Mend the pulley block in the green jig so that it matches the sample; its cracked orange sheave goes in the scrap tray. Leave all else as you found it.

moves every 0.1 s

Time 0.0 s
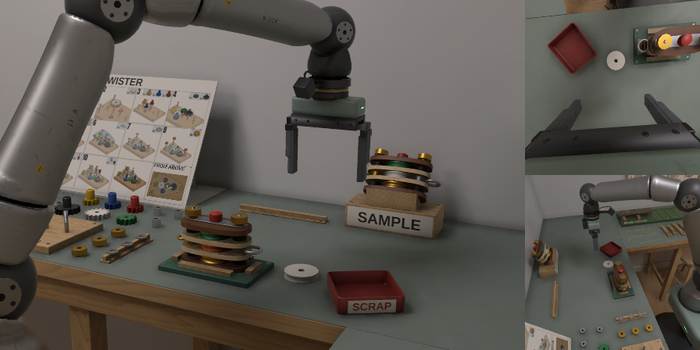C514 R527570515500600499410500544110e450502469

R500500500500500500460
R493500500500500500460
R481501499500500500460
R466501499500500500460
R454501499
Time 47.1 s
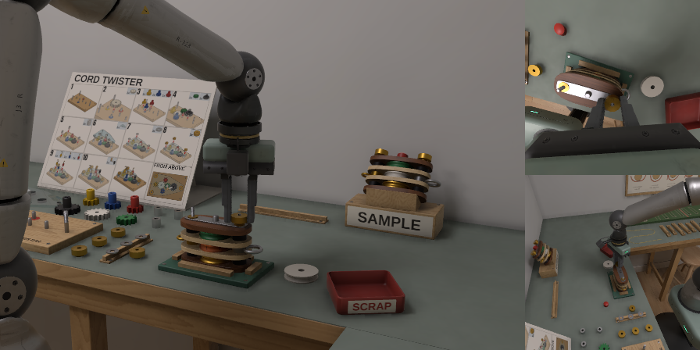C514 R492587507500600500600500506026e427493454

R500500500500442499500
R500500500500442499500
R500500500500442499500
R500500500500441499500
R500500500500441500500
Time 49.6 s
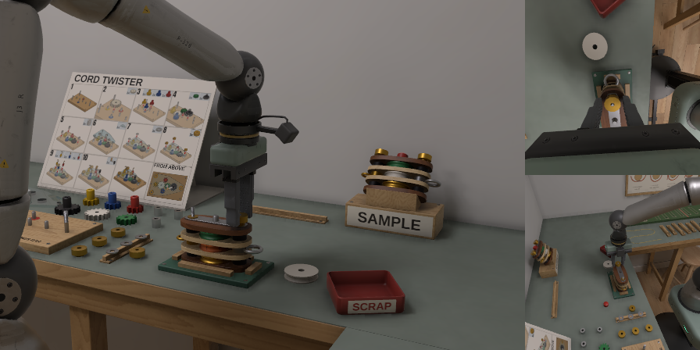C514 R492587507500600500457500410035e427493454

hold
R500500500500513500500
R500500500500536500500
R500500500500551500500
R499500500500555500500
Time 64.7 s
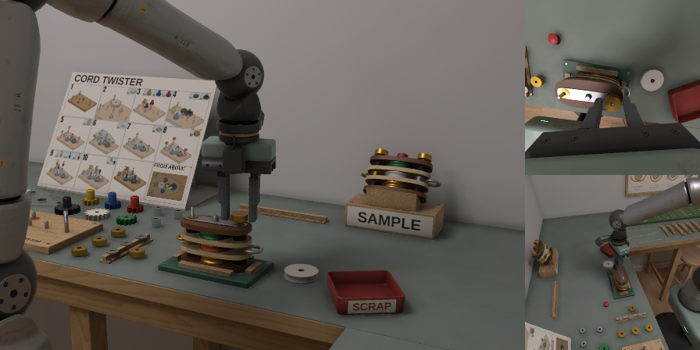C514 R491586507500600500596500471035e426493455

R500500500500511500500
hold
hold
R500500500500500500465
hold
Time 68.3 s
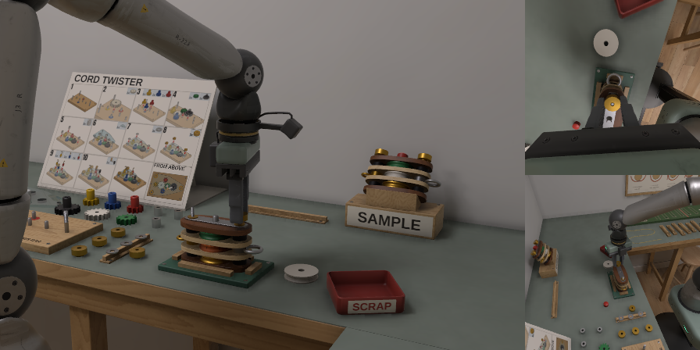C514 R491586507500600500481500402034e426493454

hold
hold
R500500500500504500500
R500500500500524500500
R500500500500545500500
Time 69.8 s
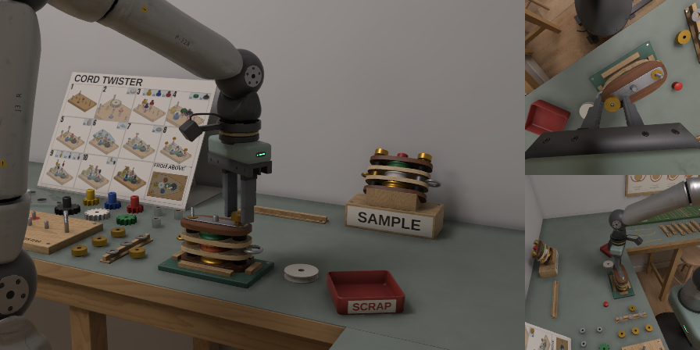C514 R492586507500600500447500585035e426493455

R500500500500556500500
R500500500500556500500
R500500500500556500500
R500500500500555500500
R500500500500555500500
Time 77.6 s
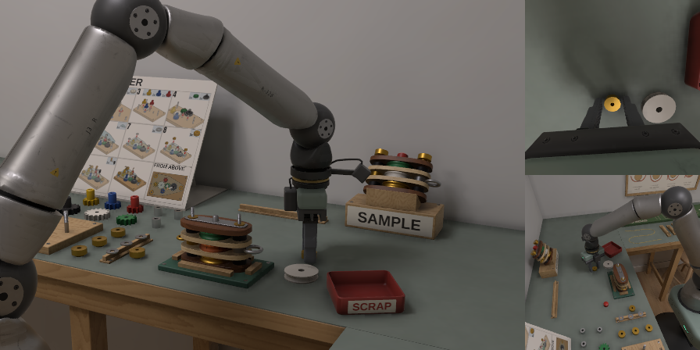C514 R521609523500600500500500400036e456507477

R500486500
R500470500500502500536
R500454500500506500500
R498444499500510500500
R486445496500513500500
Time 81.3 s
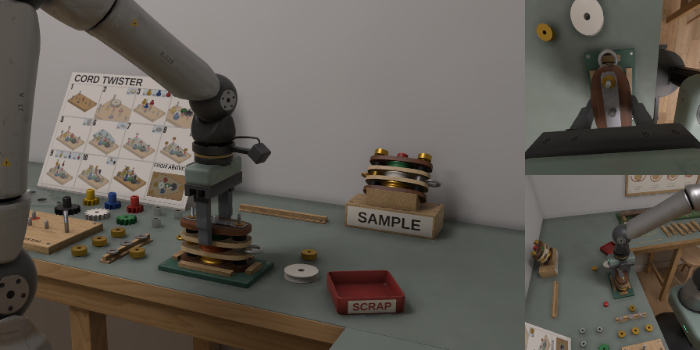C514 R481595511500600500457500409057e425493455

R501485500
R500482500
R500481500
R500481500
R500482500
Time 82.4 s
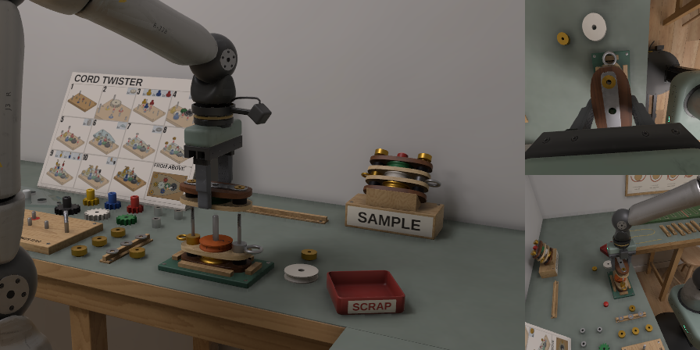C514 R481580511500600500457500410057e421492451

R504499509
R509497519
R514498530
R516499536
R518500540
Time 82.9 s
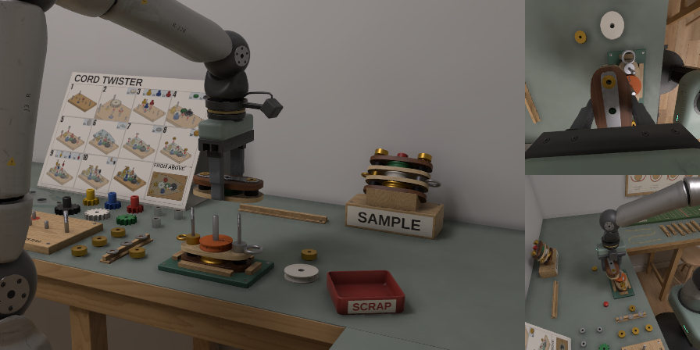C514 R487580523500600500457500410057e428494460

R518502539
R517512536
R514524530
R508534518
R503541507
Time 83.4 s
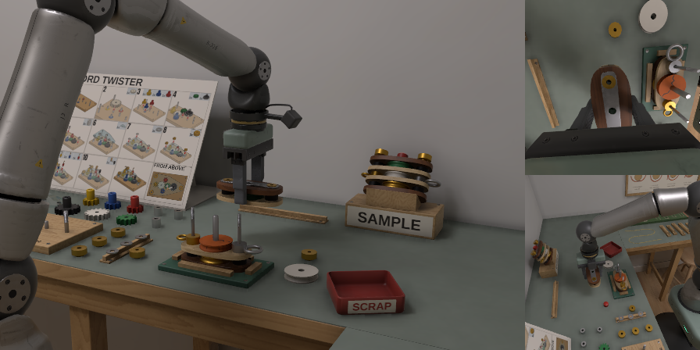C514 R495589541500600500457500410057e440500475

R501542501
R500539500
R500530499
R500521499
R500510500
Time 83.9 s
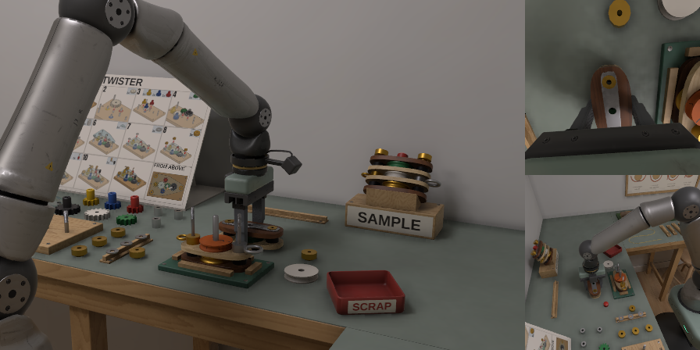C514 R495608541500600500458500409057e445504481

hold
hold
R500501500500500500515
hold
hold
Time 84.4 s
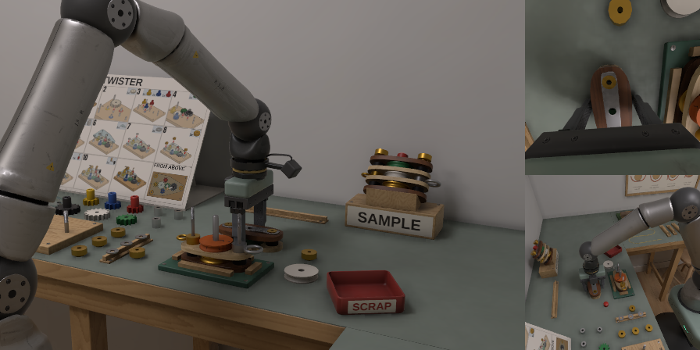C514 R495609541500600500458500409072e445504481

hold
R500498500
R500488500
R500474500
R500460500
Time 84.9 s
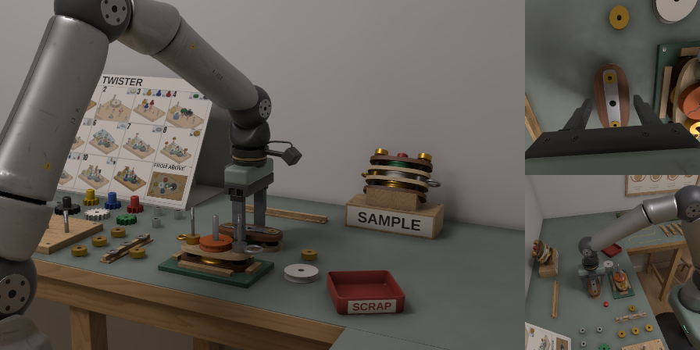C514 R495601541501600500458500409072e443503479

R499451499500500501497
R497447494
R494450486
R487465471
R481483457
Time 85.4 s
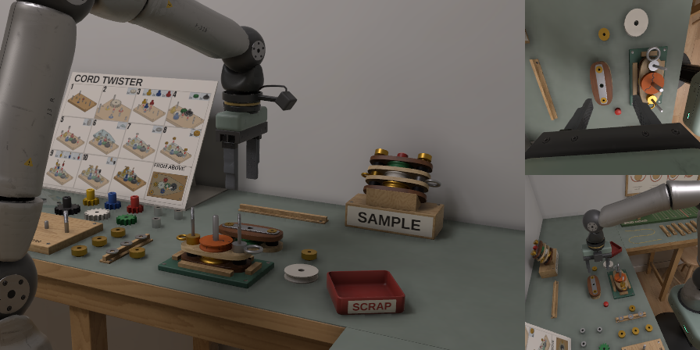C514 R491578531500600500457500410069e435496468

R478494452
R478499454499499500500
R483500465
R489500477500500500500
R495501488
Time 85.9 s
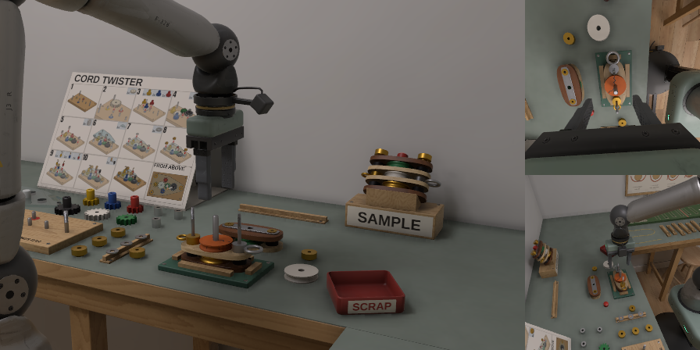C514 R482577512500600501458501409069e421492451

R498500494
hold
hold
hold
hold
hold
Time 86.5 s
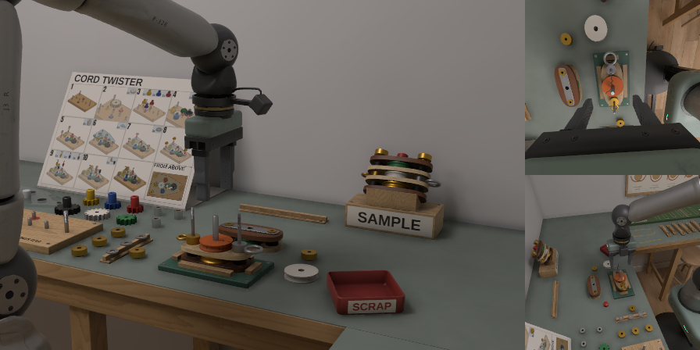C514 R482577511500600500458500409069e421492450

R500511500
R500523499
R500530500
R500532500
R500532500
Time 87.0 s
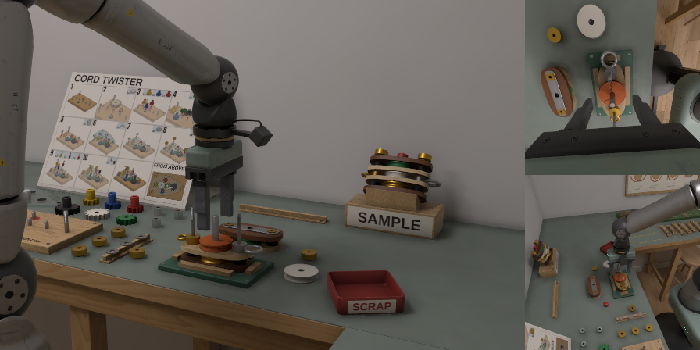C514 R482591511500600500458500409069e424492453

R500528500
R500521500
R500514500
R500507500
hold
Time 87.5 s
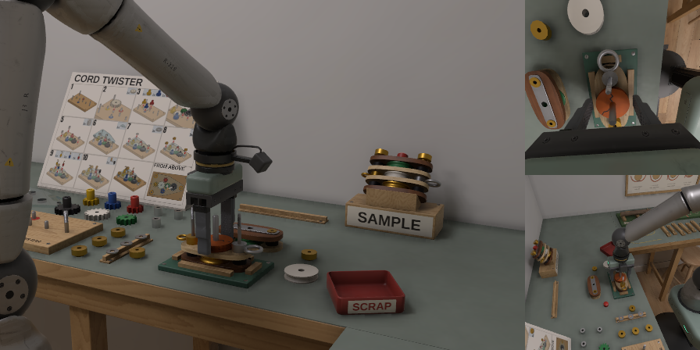C514 R482599511500600500458500409069e427493457

hold
R500499500500500500460
R500500500500500500460
R500500500500500500460
R500500500500500500490
R500498500500500500490
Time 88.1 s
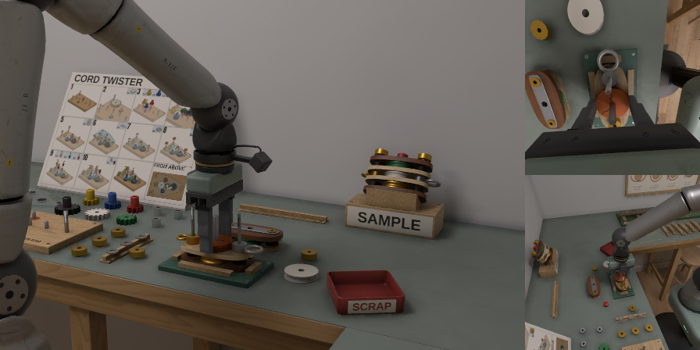C514 R482599511500600500458500409055e427493457

R500488500500500500490
R500476500
R500470500
R500468500500501500500
R500471500499507500500
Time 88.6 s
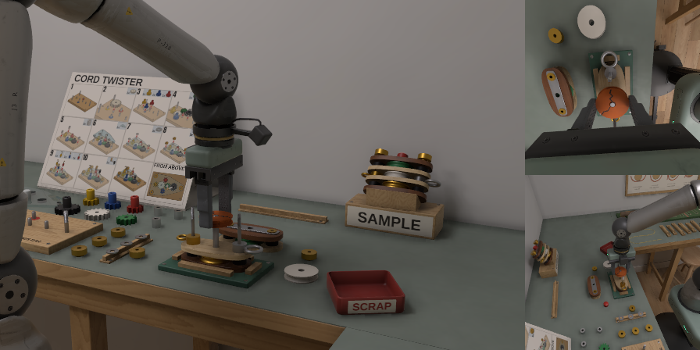C514 R482587511500600500458500409055e423492452

R500475500500516500500
R500485500500531500500
R500492500500545501500
R500495501500551501500
R500496500500552500500
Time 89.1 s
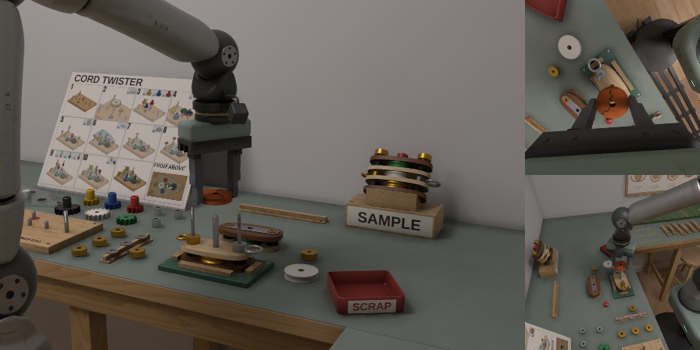C514 R482579511500600500416500445055e421492450

R500496500500552500500
R500496500500549500500
R500497500500538500500
R500498500500526501500
R500499500500515501500
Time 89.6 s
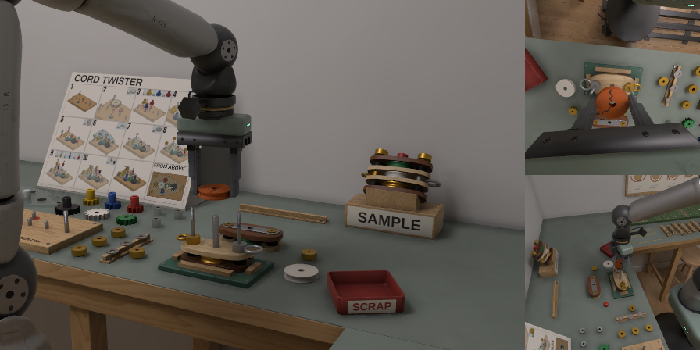C514 R482577511500600500405500531055e421492450

R500500500500506500500
hold
hold
R512500494500501500500
R525500487500503500500
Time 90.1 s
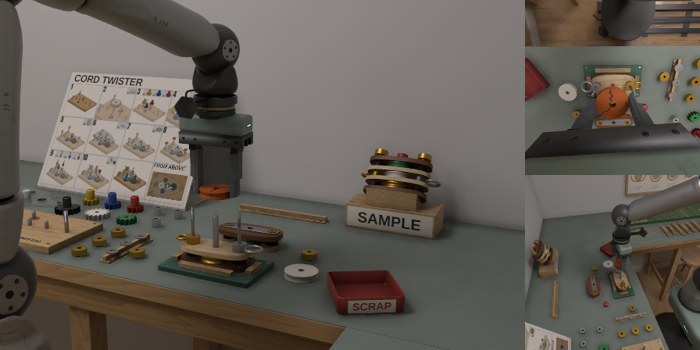C514 R483577510500600500407500537055e421492450

R538501480500504500500
R547502475500505500500
R553503473500506500500
R553502472500506499500
R552502472500507499500
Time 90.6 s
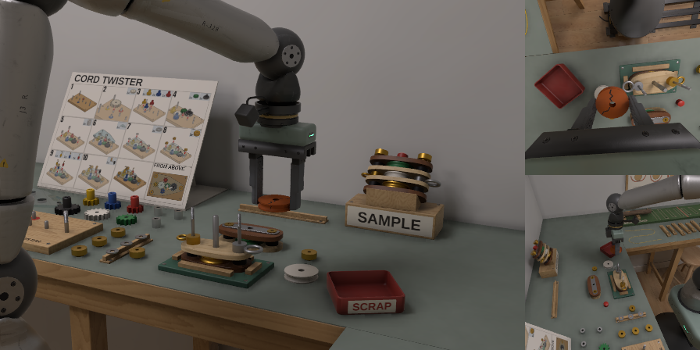C514 R509578497500600500411499546055e432494456

R552502472500507499500
R553504473499506500500
R551508474500506500500
R541524479500507499500
R528540485500508499500
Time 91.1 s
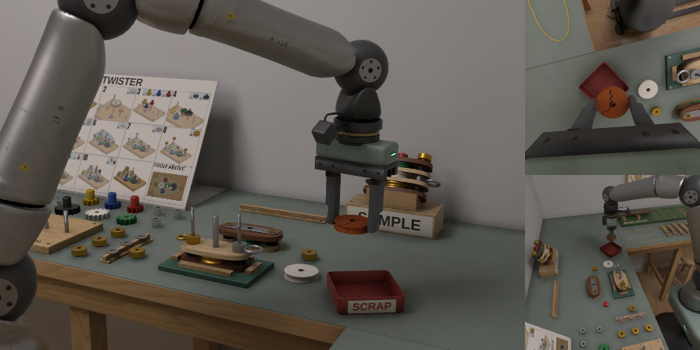C514 R536583483499600500418499557055e452501462

R514551493500507499500
R504553498500506499500
R499543500500504500500
R499530500500502500500
R500515500
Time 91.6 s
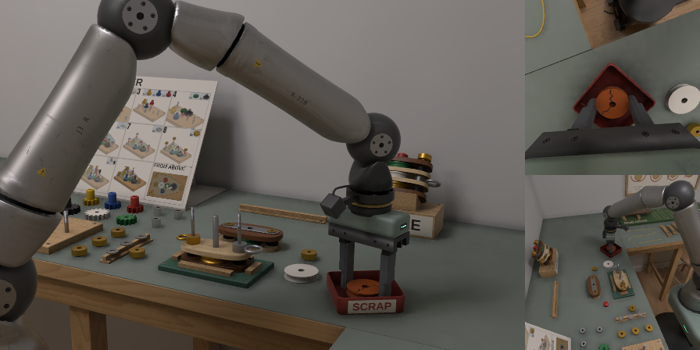C514 R540606481500600500423500564055e461506466

hold
hold
R499501501500500500511
hold
hold
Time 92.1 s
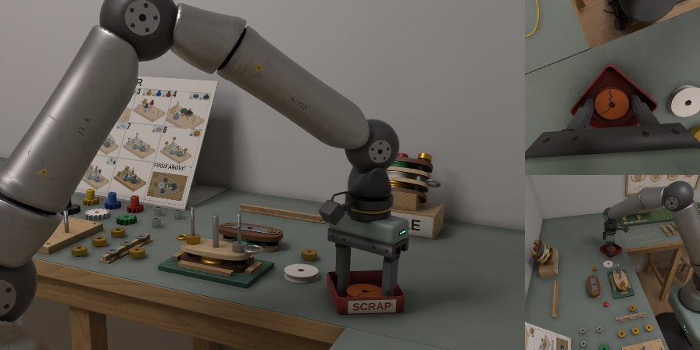C514 R540609481500600500424500564066e461507467

hold
R500493500
R500480500
R496471504500493500500
R488469512500481500500
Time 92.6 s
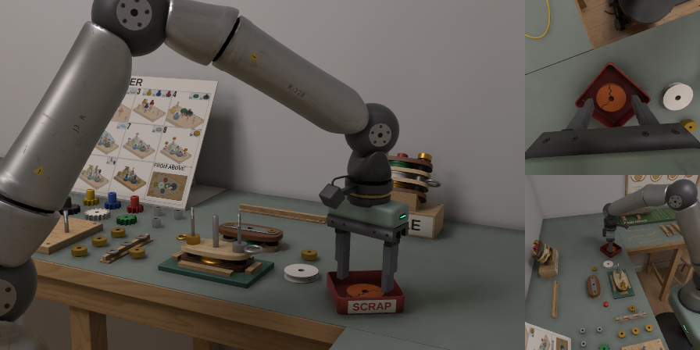C514 R539601482500600500421500561066e458505465

R477476523500470500506
R466489534500464500500
R461500538500463500500
R463504535500465500500
R472507527500470500500
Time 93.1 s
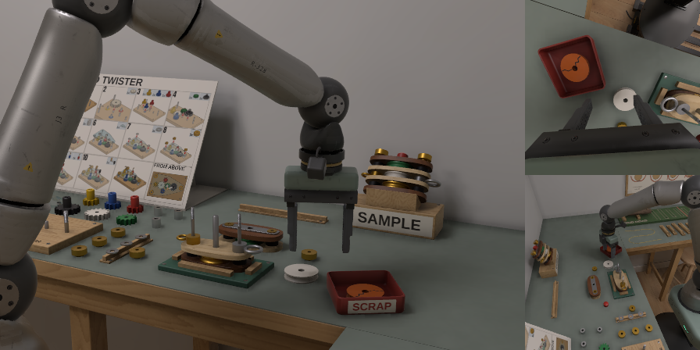C514 R522596499500600500400500501072e447499464

R484511516500479500500
R493511507500488500500
R497506502500494501500
hold
R501500500
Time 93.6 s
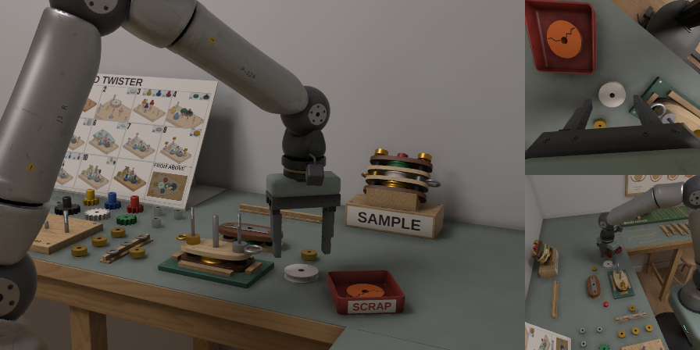C514 R517599503500600500402500478072e447499464

hold
hold
R500500500
R500507500
R500518501
R500523501
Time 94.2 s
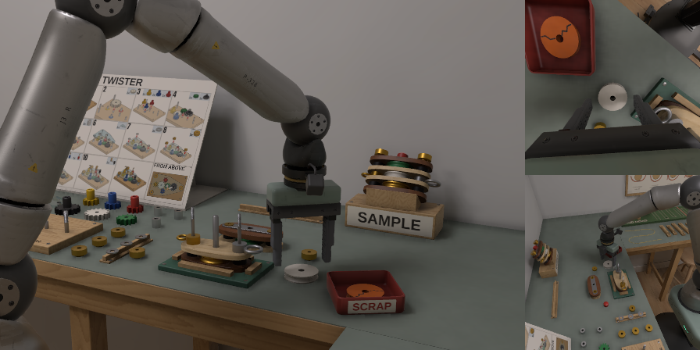C514 R517605503500600500402500479072e448500465

R500520500
R500512500
R500505500
hold
hold
R500500500500500500460
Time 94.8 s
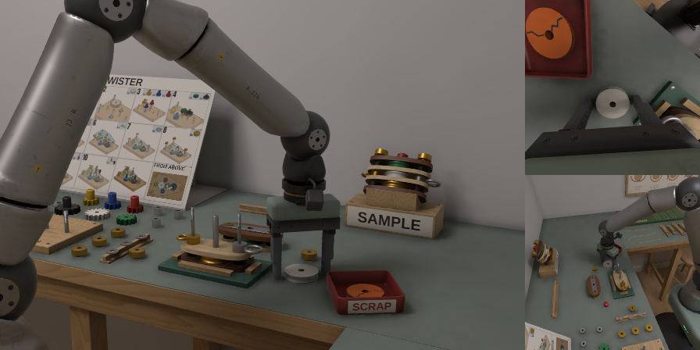C514 R517609503500600500402500479072e451501467

R500500500500500500460
R500500500500500500460
R500500500500500500490
R500498500500500500490
R500487500500498500490
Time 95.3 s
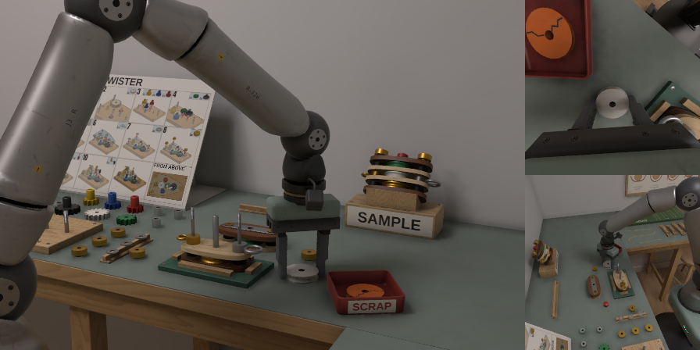C514 R517609503500600500402500479054e450501467

R500473500500494500500
R500459500500487500500
R498449500500480500500
R489447502500474500500
R477453505500470500500
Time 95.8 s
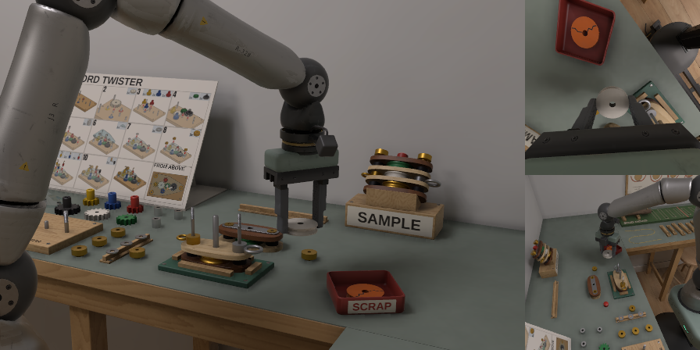C514 R515586504500600500413500451054e442497460

R461470509500471500500
R448488512500473500500
R444498513500476500500
R449500512500479500500
R462500509500484500500
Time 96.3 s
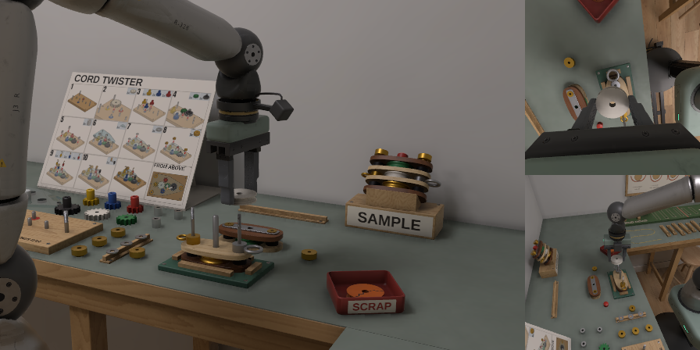C514 R489578510501600500447500415054e424492452

R475500506500489501500
R487500503500494501500
R495500501
hold
R499500500500500500500
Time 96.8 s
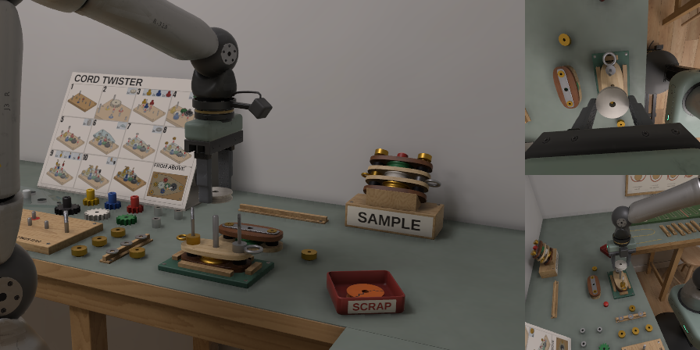C514 R482578511500600500457500410054e421492450

hold
hold
hold
R501511500500499500500
R500520501
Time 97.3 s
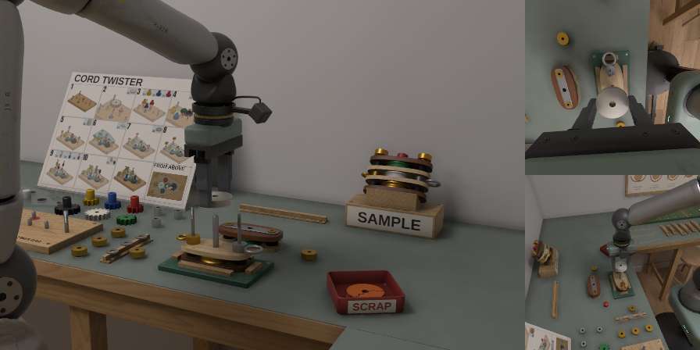C514 R482581511500600500458500409054e421492451

R500520501
R500514500
R500508500
hold
hold
hold
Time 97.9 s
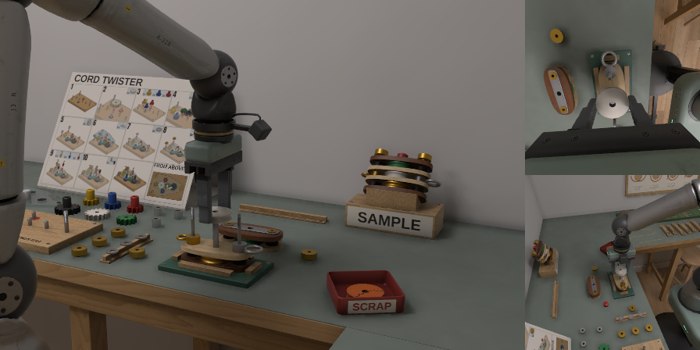C514 R481587511500600500458500409054e423492452

R500509500
R500519500
R500523500
R500523499
R500518500
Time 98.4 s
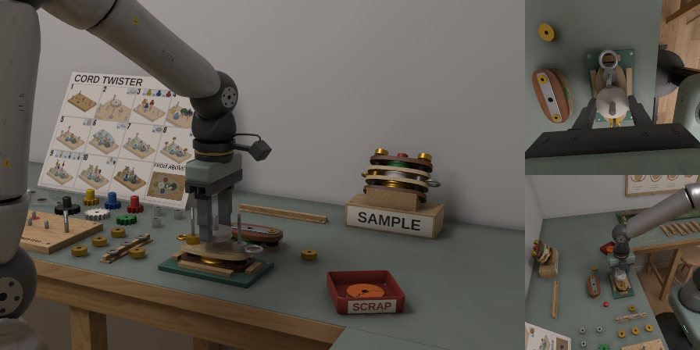C514 R481596511500600500458500409054e426493455

R500512500
R500506500
hold
hold
R500501500500500500516
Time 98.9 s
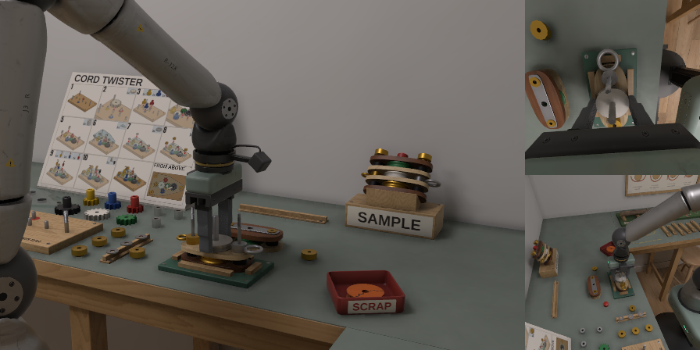C514 R481599511500600500458500409054e428493456

hold
R500500500
hold
R500493500
R500483500
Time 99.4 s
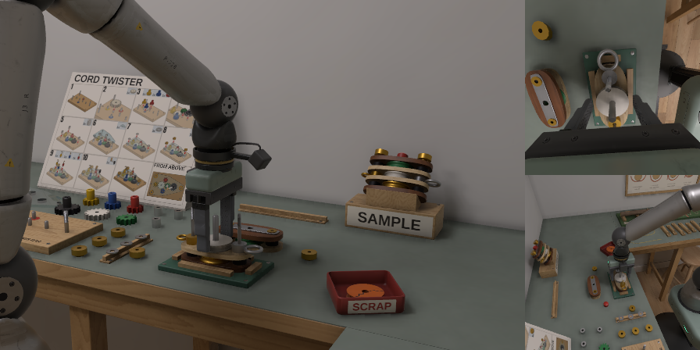C514 R481597511500600500458500409070e427493456

R501470502
R503458505
R508461516500500500504
R515476534
R521492546
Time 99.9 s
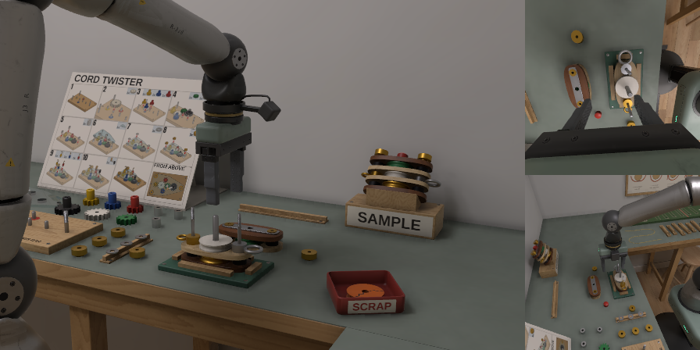C514 R486580522500600500458500409074e427493456

R523500549
R521510544
R516525536
R510531523
R505528510
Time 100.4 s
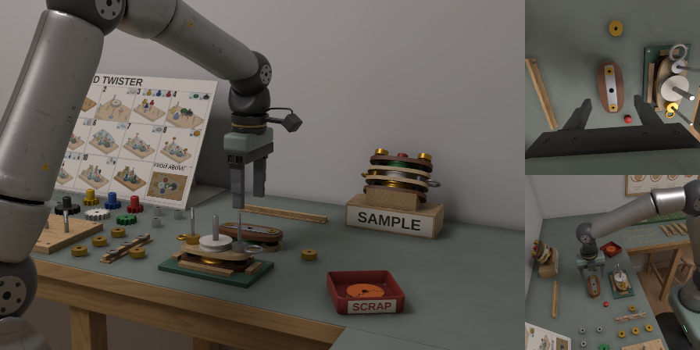C514 R495590541500600500458500409074e443500473

R502518501
R500509500
hold
hold
hold
R501511499
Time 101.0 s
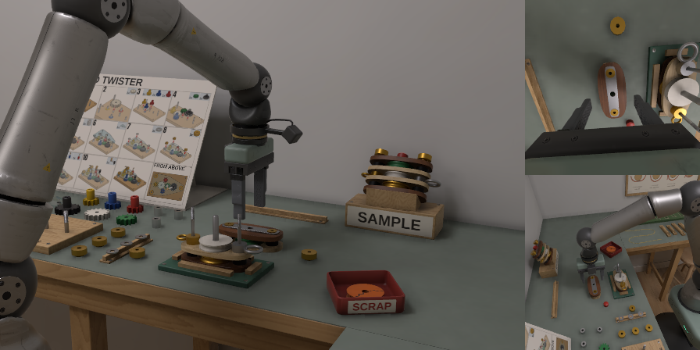C514 R495594541500600500458500409074e444501474

R501523499
R501529499
R500527500
R500522500
R500514500
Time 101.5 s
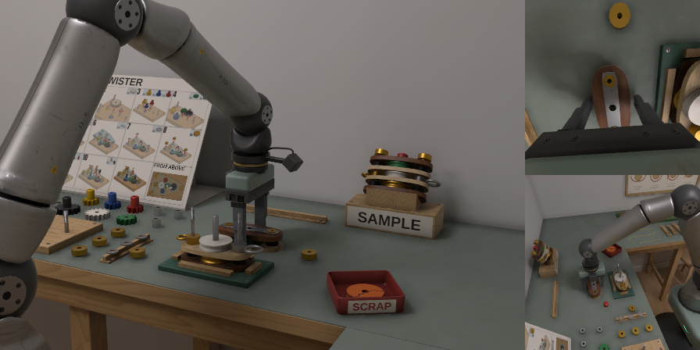C514 R496606541500600500458500409074e448504478

R500507500
hold
hold
hold
R500500500500500500460
R500500500500500500460
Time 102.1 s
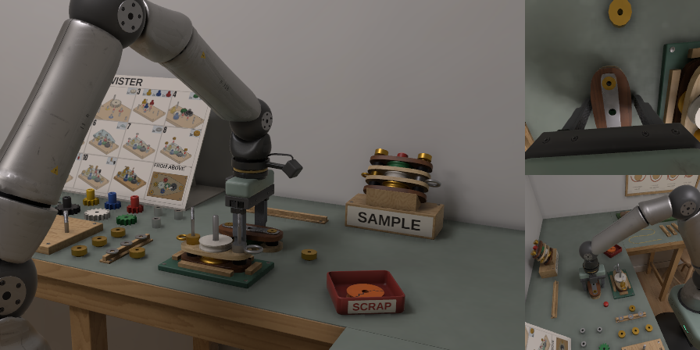C514 R496609541500600500458500409063e449504478

R500500500500500500460
R500500500500500500490
R500494500500500500490
R500484500500500500490
R500473500
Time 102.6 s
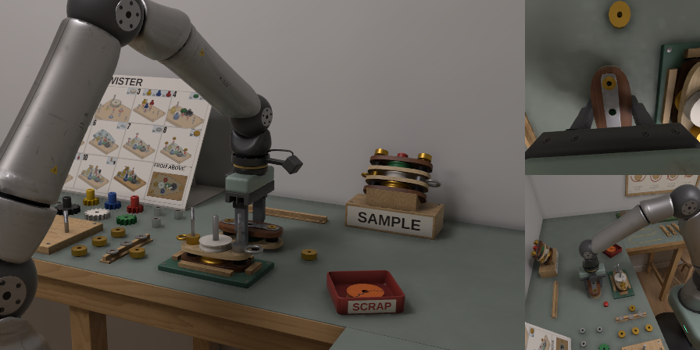C514 R496606541500600500458500409057e448504477

R500464500
R500458500
R500456499
R496461491
R489470477
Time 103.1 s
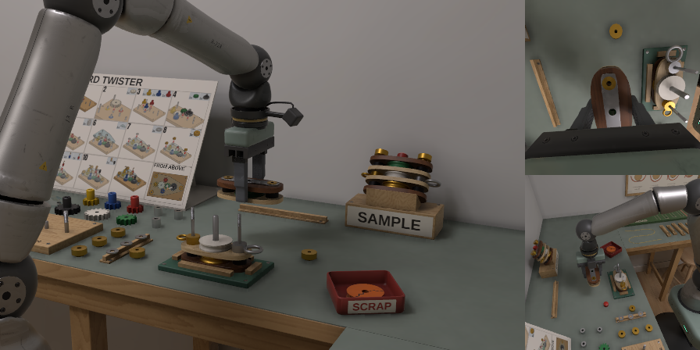C514 R495584539500600500458500409057e441499471

R484482466
R482493462
R481499461
R481500461
R484500467
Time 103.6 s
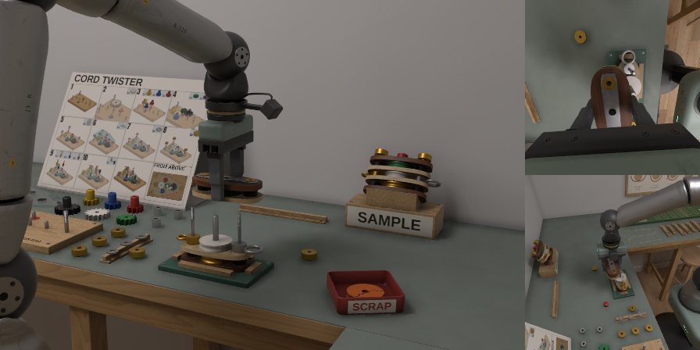C514 R485580519500600500458501409057e426493455

R489500477
R493500486
R497500493
hold
hold
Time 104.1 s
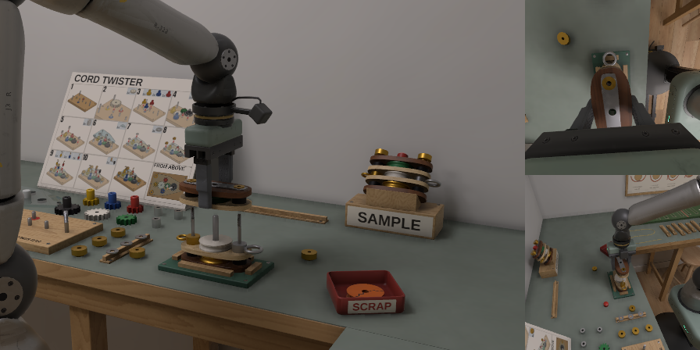C514 R482580511500600500458500409057e421492451

R500499500
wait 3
R500503500
R500506500
R500506500
R500506500
